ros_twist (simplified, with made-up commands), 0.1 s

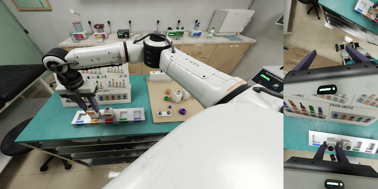R 504 -6 90, 0 -1 -100, -54 -84 0, 39. L 330 310 250, 0 0 -100, 0 -100 0, 128. Base. Head -36 46. Camera 135 -47 485, 56 -41 -72, -59 -81 0

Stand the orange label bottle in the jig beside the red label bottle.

right_twist: {linear: {x: -0.004, y: 0.000, z: -0.077}, angular: {x: 0.00, y: 0.00, z: 0.00}}
right_gripper: {position: 0.035}
left_twist: {linear: {x: 0.000, y: 0.000, z: 0.000}, angular: {x: 0.00, y: 0.00, z: 0.00}}
left_gripper: {position: 0.128}
cmd_vel: {linear: {x: 0.000, y: 0.000}, angular: {z: 0.00}}
head: {pan: 0.00, tilt: 0.00}
